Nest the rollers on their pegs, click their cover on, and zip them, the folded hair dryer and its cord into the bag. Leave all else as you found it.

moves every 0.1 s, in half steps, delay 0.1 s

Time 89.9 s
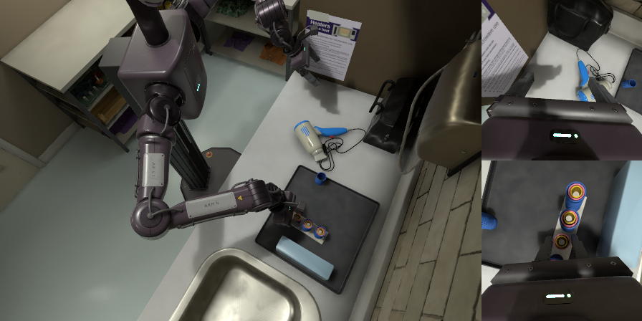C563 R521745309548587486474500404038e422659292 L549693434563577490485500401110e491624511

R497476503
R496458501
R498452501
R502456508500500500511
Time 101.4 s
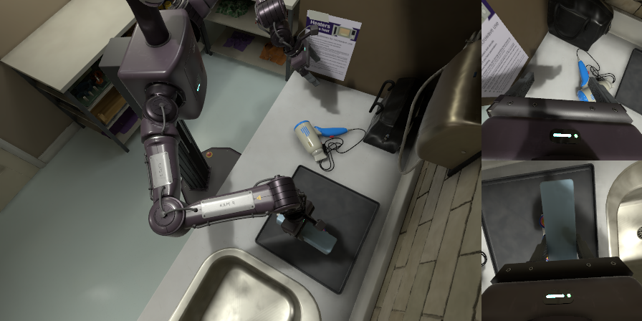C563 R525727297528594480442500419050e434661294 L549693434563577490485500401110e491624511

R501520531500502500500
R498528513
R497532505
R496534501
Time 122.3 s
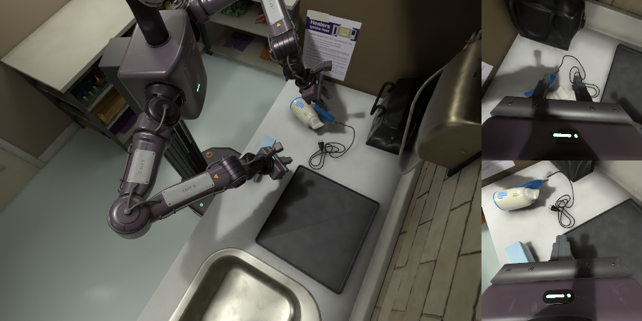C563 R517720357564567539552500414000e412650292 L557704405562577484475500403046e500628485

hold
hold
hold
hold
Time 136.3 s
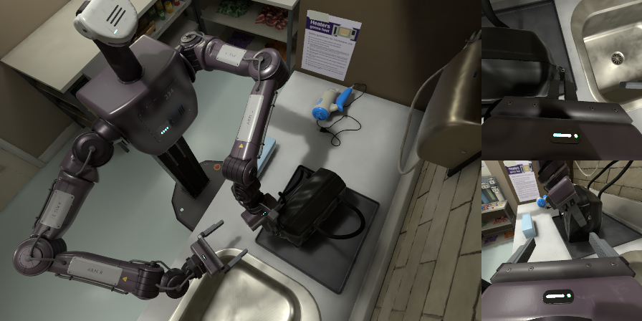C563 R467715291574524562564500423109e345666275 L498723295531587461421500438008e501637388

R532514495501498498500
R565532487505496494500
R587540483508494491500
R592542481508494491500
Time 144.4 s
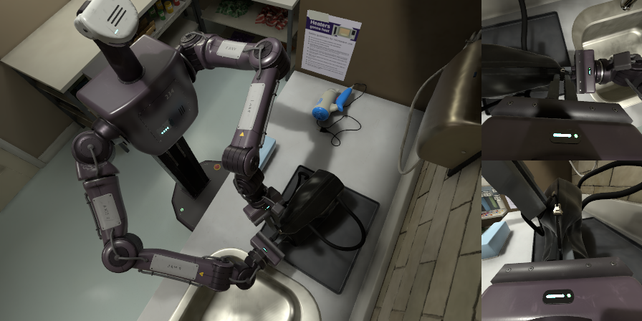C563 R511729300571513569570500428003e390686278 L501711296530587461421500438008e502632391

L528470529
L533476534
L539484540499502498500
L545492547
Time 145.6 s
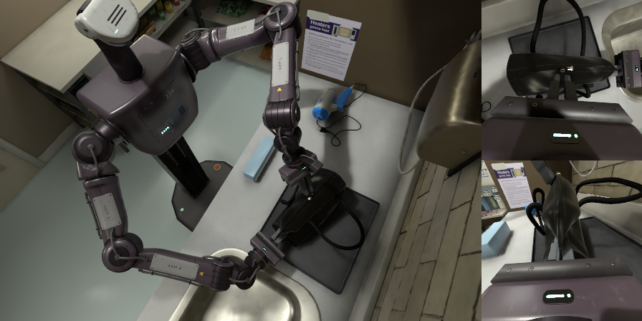C563 R511729300571513569570500428003e390686278 L529706323529587459418500442008e513630422

L548502548500502500500
L548500548
L548500550
L548500550500500500500
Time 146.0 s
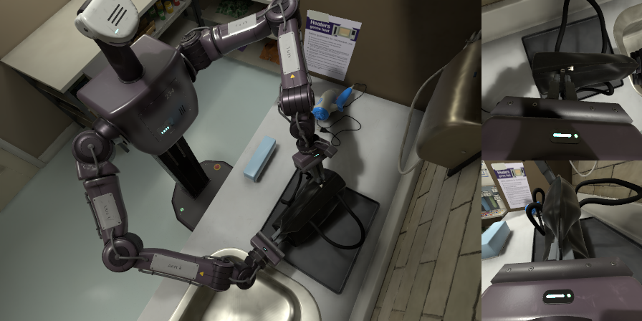C563 R511729300571513569570500428003e390686278 L540706333528587459418500443008e515632434

L548500548500502500500
L545500545e498502528
L528500529
L507496510499500498500
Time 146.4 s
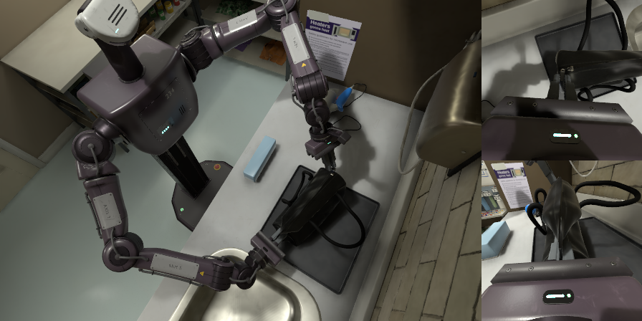C563 R512729300571513569570500428003e391686278 L550707343527587458417499444008e514633444

L499496502
hold
hold
hold
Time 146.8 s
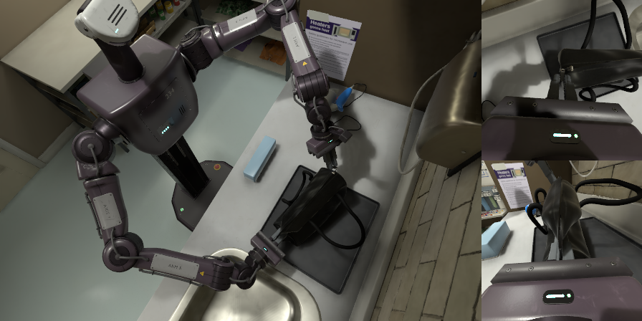C563 R511729300571513569570500428003e391686278 L550707343527587458417500445008e514633444

hold
hold
hold
hold
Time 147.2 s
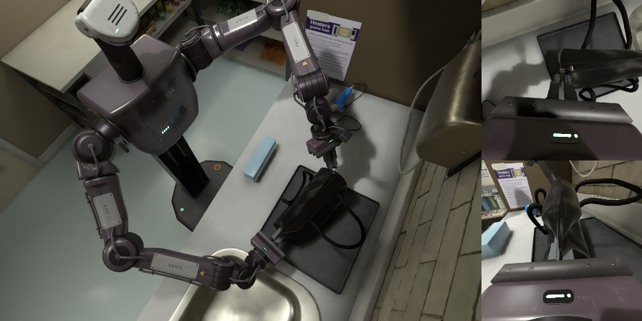C563 R511729300571513569570500428003e391686278 L550707343527587458417500445008e514633444

hold
hold
L492496494
L486498488
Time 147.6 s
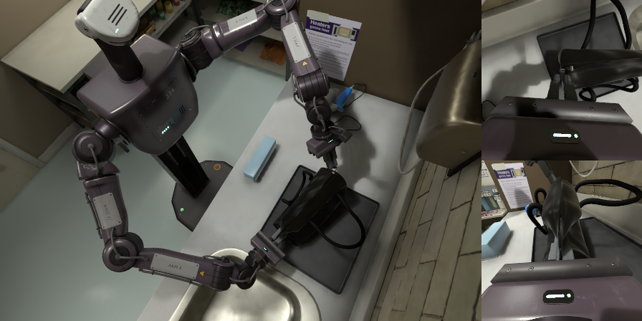C563 R511729300571513569570500428003e391686278 L550707343527587458417500445008e514633444

L483498486499498498500
R496498499502500499540 L483498486
R496498501500500500540
R499496502500500500540
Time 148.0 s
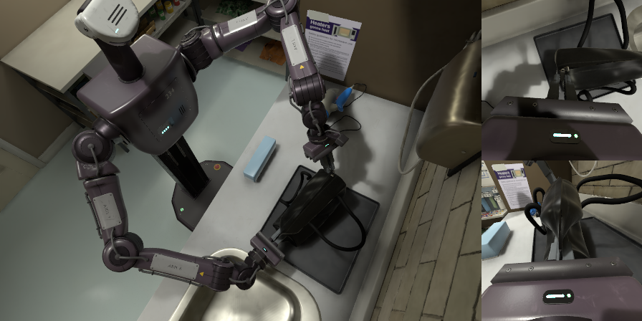C563 R511730300571512569569500428003e390686278 L547707340528586458417500444008e514633441

R499496502500500500540 L496496501500500500500
R497498503500500500540
R497498503500500500540
R498498501499500498540
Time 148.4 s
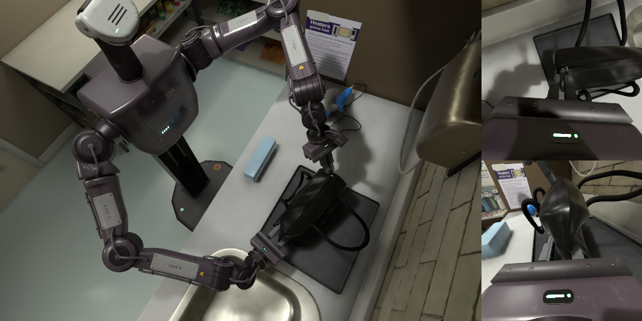C563 R511729300571513569569500428034e390686278 L547707340528587459417500444008e514633441

R498498501499500498540
R499498502500500500540
R497498503500500500530 L499498502
hold
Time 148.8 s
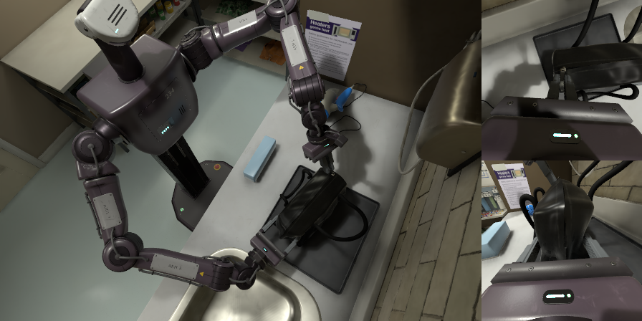C563 R511729300571512569569500428092e390686278 L547707340528587459417500444008e514633441

hold
R499498502
hold
hold
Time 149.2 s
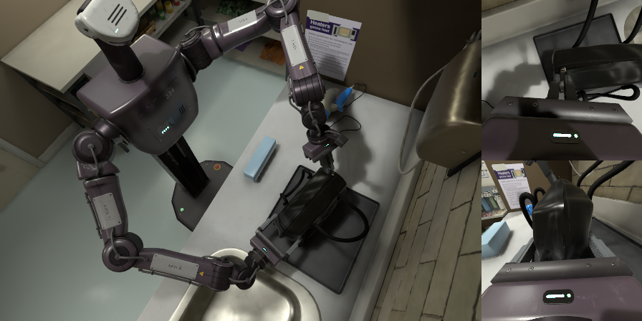C563 R511729300571512569569500428100e390686278 L547707340528587459417500444008e514633441

hold
hold
hold
hold
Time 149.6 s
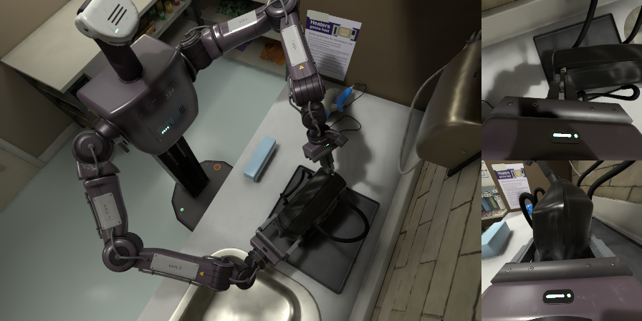C563 R511729300571512569569500428100e390686278 L547707340528587459417500444008e514633441

hold
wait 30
R495498497
R475496480
R455494461500502500497
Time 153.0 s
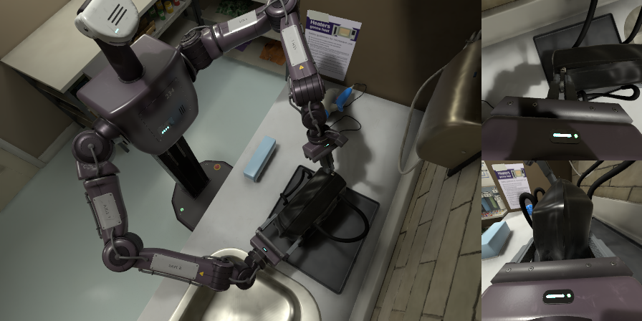C563 R511729300571512569570500428100e390686278 L547707340528587459417500444008e514633441

R443494450500502500509
R441490449500500500490
R446476453497500503503
R456456465494500508500 L498500501
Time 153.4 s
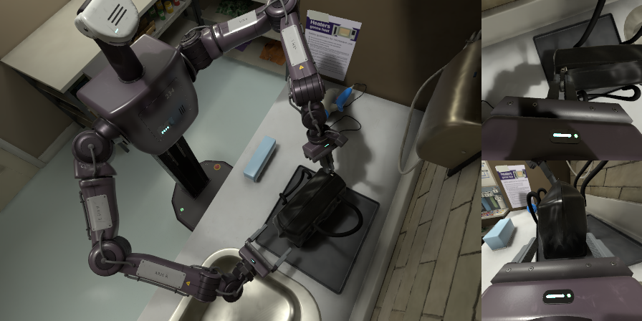C563 R500728290572512568569500427099e382683275 L547707340528587459417500444008e514633441

R472432490489500514500 L492504500
R488418508484502517460 L485508500
R500412521480502518460 L482510501
R507416531481502520460 L484512501500500500511
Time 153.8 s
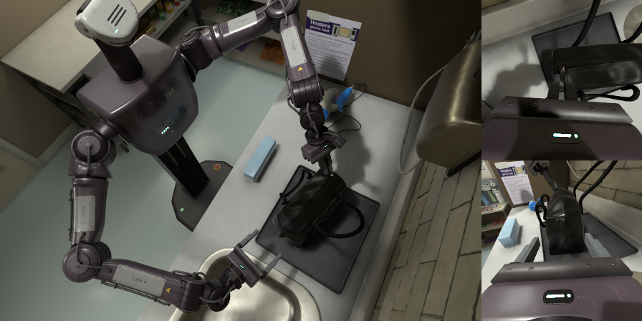C563 R494713286571527565568500426090e371669270 L545708339528586459417500444008e515633441

R521428544482502522500 L490508501
R532442553481502520500 L495498506
R535452554482500518460 L492472521
R528462544486500515460 L489450541500498500537
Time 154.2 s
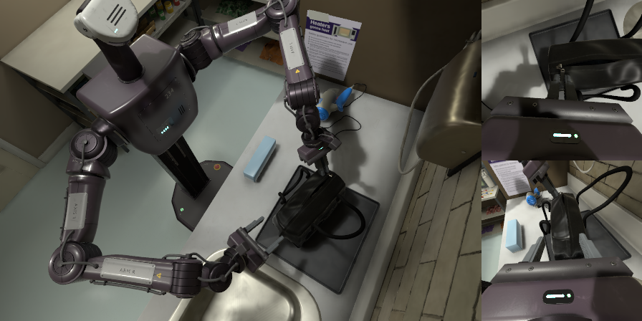C563 R498699294567544560567500425062e375662269 L543709339528587459417500444008e515634441

R512476528492500509460 L494446558500494500500
R502490512499500502467 L503456566499484502500
L519476570500466506500
L533496569501450510500e493496519
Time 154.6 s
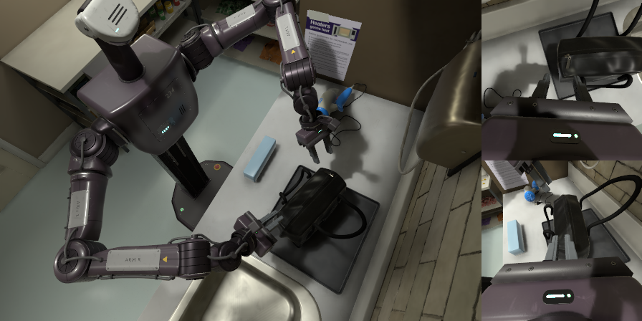C563 R502694300563553557566500425004e381658269 L543699350530586460421499439045e512632451

L543506573500442513500
L545508581499442511500
L544508585501442510500
L542506586501442510500
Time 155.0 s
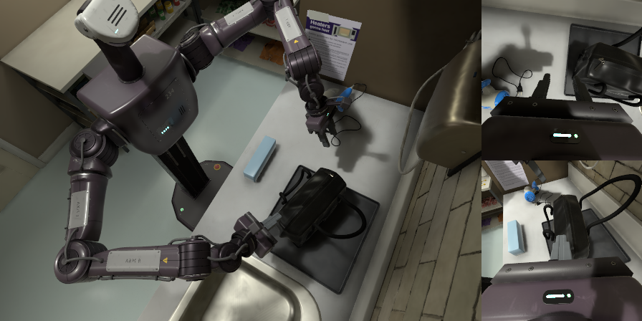C563 R503694300563552557566501425000e381658269 L552700366537589473452494413045e510633457

L540508584499442511500
L539510582499442511500e499498502
L539514580501442510500e497484497
L537516581501442510500e500486492
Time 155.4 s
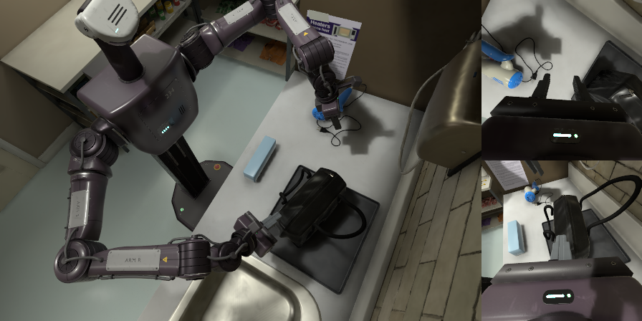C563 R503694300563552557566500425000e381658269 L561702385537592489495491401045e509634461

L536522585501446510500
L536528587500450508500
L535534590500452508500
L535538588500454508500
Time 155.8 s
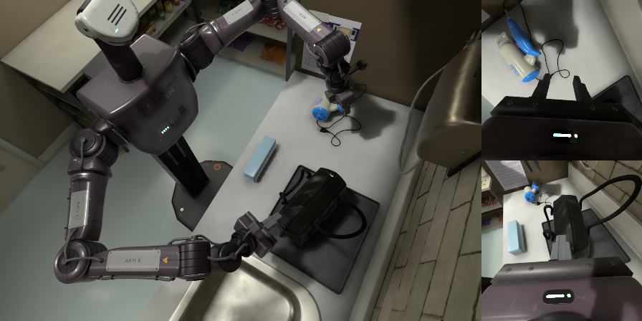C563 R503694300563552557566501425000e381658269 L570707403531595504536492407045e509634462

L531542589500456508500
L530542587500456506500
L530542585500454506500
L529542583500456508500
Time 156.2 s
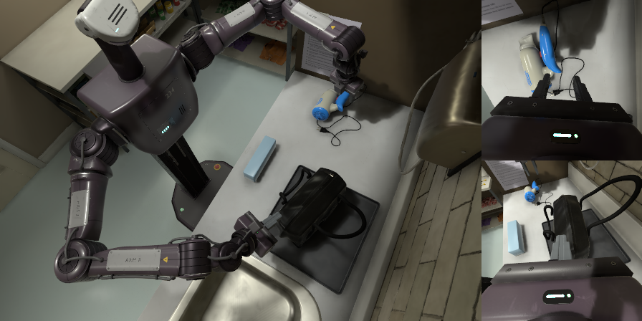C563 R503694300563552557566500425000e381658269 L577717423522597513566495425045e509639463

L527538576500460506500e516508468
L521530563499466504500e516510468
R496500499 L511514536501480502500e512512476
Le506506486
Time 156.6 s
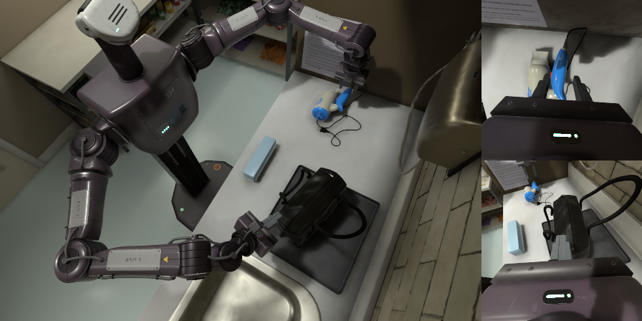C563 R503694300563553557566500425000e381658269 L584726439511598518586499449045e512641459

hold
hold
hold
hold
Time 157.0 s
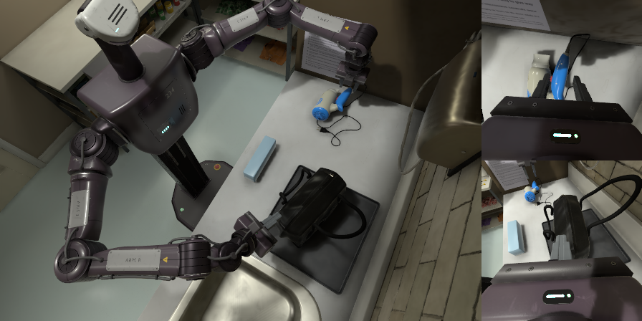C563 R502694300563552557567500425000e381658269 L584726441510598518588500452045e512642459

L496498499
R498498499 L494498495
R495498497
hold
hold
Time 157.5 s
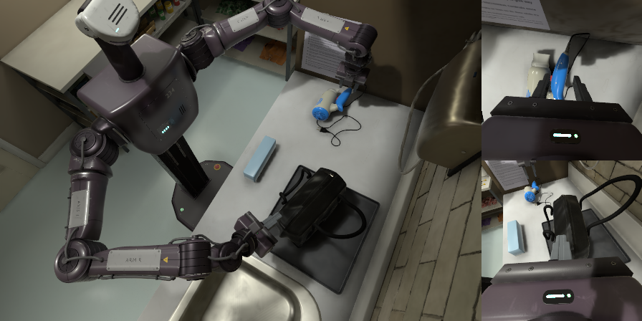C563 R503694300563552557567501425000e381658269 L584726440510598518588500452045e512642459

hold
R523508527481502493500
R547514553461504487500
R560516568451506483500
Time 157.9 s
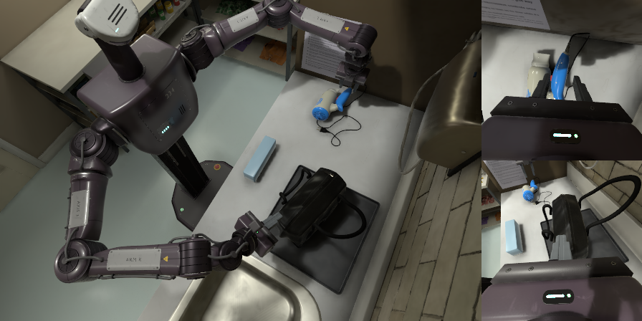C563 R504695302565554554566495425000e382658269 L584726440511598518587500452045e512642459

R563516571449508482500
R563516571449508482500
R562516569449506482500
R556514563451506483500
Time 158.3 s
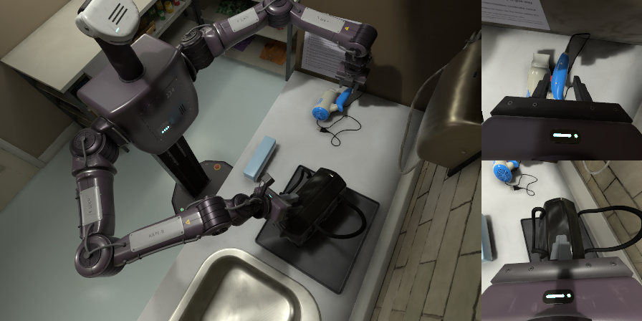C563 R521700319575561525559456432000e401657273 L584726440510598518588500452045e512642459

R548514550458506485500
R537526527476504490500
R526536503
R517542487
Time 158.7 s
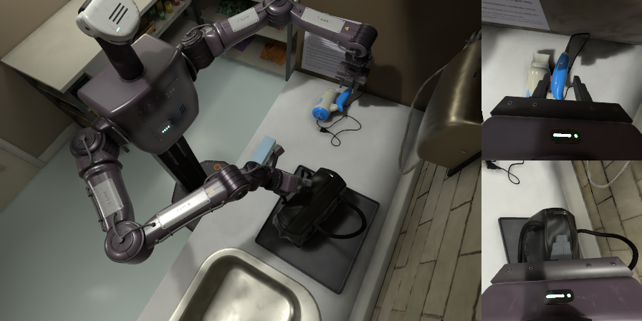C563 R530704328580559508553436444000e411657278 L584726440510598518587500452045e512642459

R513538480
R501526468
R489512457
R483506451
